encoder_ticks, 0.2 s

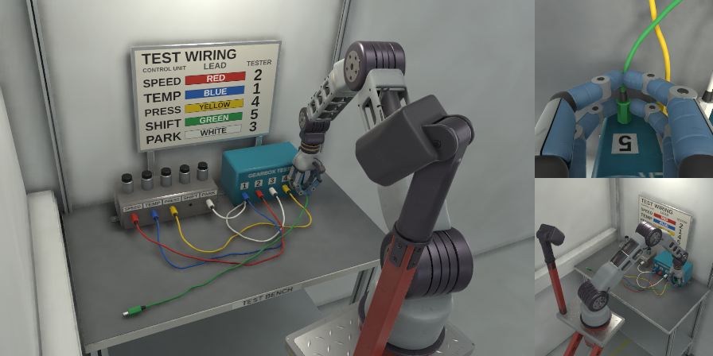R joints 19 51 90 -1 41 -102, 786 -197 55, -3 0 -100, 11 99 0, 0, tips 19 -7 143, 18 7 143, -18 12 145, -18 -13 145. Torso joints 535. Base. Camera -125 626 905, 67 -49 -56, -53 -84 10
2260,2626,3075,2041,2514,892,0,19,-7,143,18,7,143,-18,12,145,-18,-13,145,535,0,0,2048

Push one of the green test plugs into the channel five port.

2259,2631,3060,2042,2520,892,0,19,16,129,18,-27,119,-18,-27,118,-18,27,118,535,0,0,2048
